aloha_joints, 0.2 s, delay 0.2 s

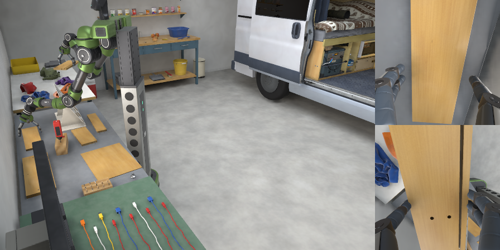R joints 28 36 111 19 -110 165, 569 -440 407, 0 1 -100, -100 0 0, 103, tips 0 -58 145, 12 61 147, -12 61 147. L joints -13 25 61 -34 -63 -124, 656 152 37, -3 4 -100, 82 57 0, 125, tips 0 72 145, 12 -70 147, -12 -71 146. Torso joints 661. Base. Camera -676 2058 1045, 7 -90 -43, -100 -8 -1
[-0.221, 0.444, 1.067, -0.592, -1.104, -2.164, 0.99, 0.000, 0.072, 0.145, 0.012, -0.070, 0.147, -0.012, -0.071, 0.146, 0.489, 0.633, 1.944, 0.330, -1.916, 2.878, 0.81, 0.000, -0.058, 0.145, 0.012, 0.061, 0.147, -0.012, 0.061, 0.147, 0.661, 0.000, 0.000, 0.000]

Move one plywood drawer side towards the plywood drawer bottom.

[-0.162, 0.347, 1.448, -0.509, -1.317, -2.377, 0.99, 0.000, 0.072, 0.145, 0.012, -0.070, 0.147, -0.012, -0.071, 0.146, 0.672, 0.557, 1.889, 0.320, -1.784, 2.885, 0.70, 0.000, -0.004, 0.135, 0.012, 0.015, 0.144, -0.012, 0.015, 0.144, 0.661, 0.000, 0.000, 0.000]
